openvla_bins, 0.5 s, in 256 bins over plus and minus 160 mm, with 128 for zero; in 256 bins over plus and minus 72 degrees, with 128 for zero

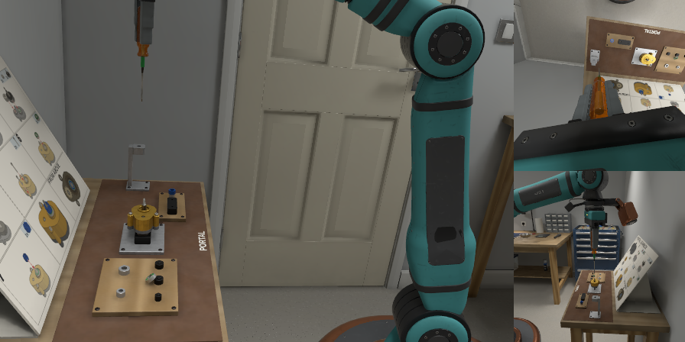R -205 -244 903, -11 93 36, 49 36 -79, 19. Camera 433, 11 -92 -36

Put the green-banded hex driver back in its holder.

117 203 164 129 122 126 1
